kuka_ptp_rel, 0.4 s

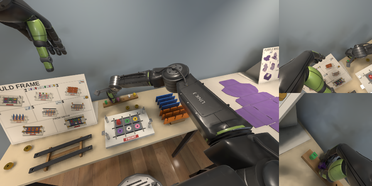R joints 93 8 -114 67 72 -44 54, 617 20 39, -2 -1 -100, 94 34 -3, 14, tips 15 29 125, 24 59 126, 6 56 126, -10 40 66, -22 40 59. L joints 125 36 -77 100 90 -102 64, 443 128 424, 0 0 -100, -100 0 0, 96, tips 15 12 123, 21 -106 124, 4 -106 125, -13 -107 122, -28 -104 102. Torso joints 348. Base. Camera 103 -23 543, 70 -22 -68, -29 -96 0

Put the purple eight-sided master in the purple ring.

R: GRIP(0.0)
R: SET_thumb({thumb_x 0.8, thumb_y 9.8, thumb_z -2.8})
R: SET_index({index_x -0.8, index_y -5.0, index_z -1.1})
R: SET_middle({middle_x 0.0, middle_y -1.3, middle_z -1.4})
R: SET_ring({ring_x 0.1, ring_y -0.1, ring_z -2.2})
R: SET_little({little_x 0.8, little_y 0.1, little_z -2.2})
